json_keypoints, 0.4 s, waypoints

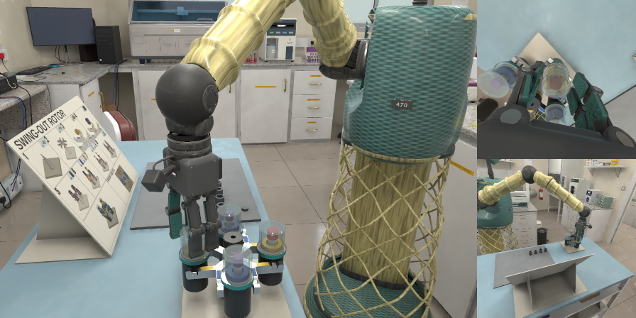R 966 -274 143, -1 -1 -100, -47 -88 1, 53. Camera 1387 5 475, -84 -40 -37, -43 90 1
{"arm": {"points": [967.3, -273.0, 262.9, 983.7, -242.1, 142.6, 949.2, -306.0, 143.3]}}

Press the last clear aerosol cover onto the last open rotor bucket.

{"arm": {"points": [965.0, -273.5, 311.1, 981.9, -241.6, 191.1, 947.3, -305.6, 191.2]}}
